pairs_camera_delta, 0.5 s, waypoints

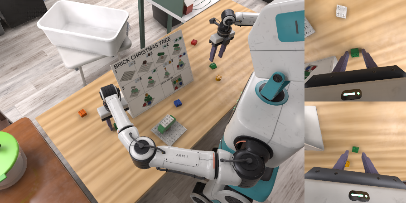R 365 -254 1304, 0 58 82, 87 -41 29, 54. L -173 115 1120, 0 58 82, -87 40 -28, 54. Base. Camera 1001, 0 -58 -82

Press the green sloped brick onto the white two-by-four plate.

R: position x=+0 y=+0 z=+0 | L: position x=+1 y=+3 z=+4 rotation rx=+0.1 ry=+0.0 rz=+0.1 grip=-40 | base forward=+0 left=+0 turn_left=+0.0
